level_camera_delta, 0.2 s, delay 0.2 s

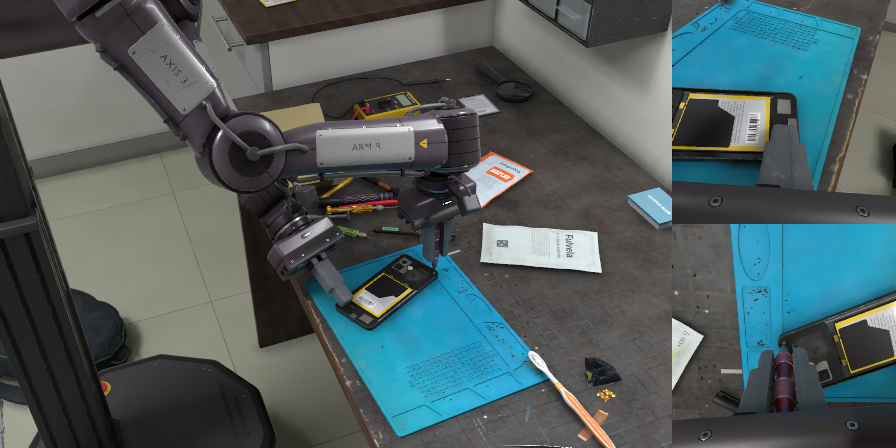R 121 804 963, 0 100 1, -88 1 -48, 15. L -24 839 901, 58 51 -63, -74 0 -67, 0. Camera 863, -3 61 79, 100 4 0

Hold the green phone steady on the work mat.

R501504501499412500486 L499506502501500501500
